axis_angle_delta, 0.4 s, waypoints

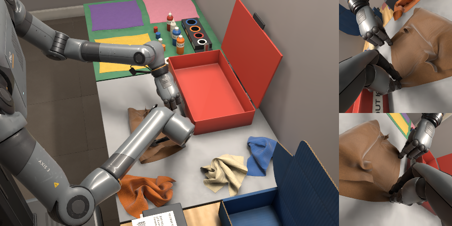R 565 -107 19, 21 -1 -98, 20 98 3, 0, tips 15 39 125, 24 51 125, 6 44 65, -13 41 58. L 571 59 19, 21 -1 -98, -12 99 -3, 0, tips 15 -39 124, 24 -52 125, 6 -44 66, -13 -40 58. Base. Camera 300 -844 971, 20 67 -72, 96 -28 1

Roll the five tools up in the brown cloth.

right position: -1.2 -0.1 3.1; rotation: 0.02 -1.00 -0.02 2.0; thumb: 0.2 1.1 -0.3; index: -0.1 -0.8 -0.3; middle: 0.0 0.1 0.1; ring: 0.0 0.1 -0.1
left position: -1.4 0.1 3.0; rotation: 0.16 -0.96 -0.21 2.0; thumb: 0.2 -0.7 -0.2; index: -0.1 0.8 -0.3; middle: 0.0 -0.1 -0.1; ring: 0.0 -0.2 -0.1
base: 0.0 0.0 0.0
